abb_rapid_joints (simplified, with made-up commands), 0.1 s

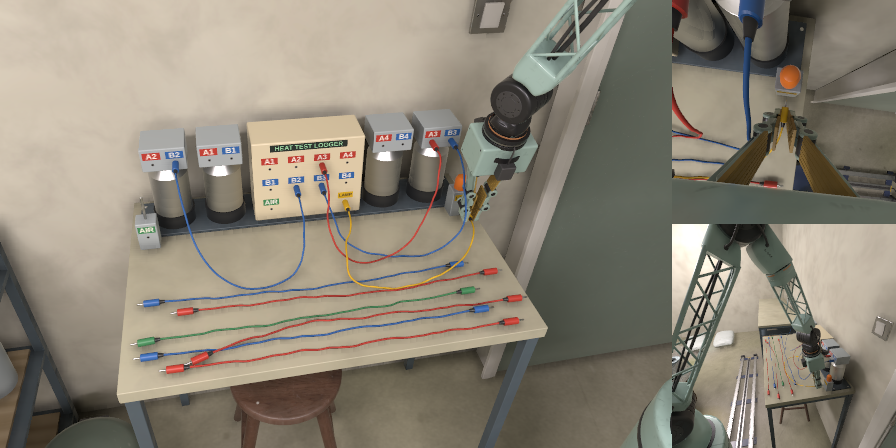R joints 72 26 127 -16 14 35, 210 -627 56, 0 -23 -97, -100 2 0, 12. Torso joints 15. Base. Camera 772 299 847, -20 -75 -63, -97 22 4
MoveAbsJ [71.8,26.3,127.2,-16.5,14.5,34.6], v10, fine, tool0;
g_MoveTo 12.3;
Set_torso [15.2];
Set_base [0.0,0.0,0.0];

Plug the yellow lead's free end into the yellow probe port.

MoveAbsJ [71.9,26.7,126.1,-16.6,15.4,34.1], v50, fine, tool0;
g_MoveTo 0.0;
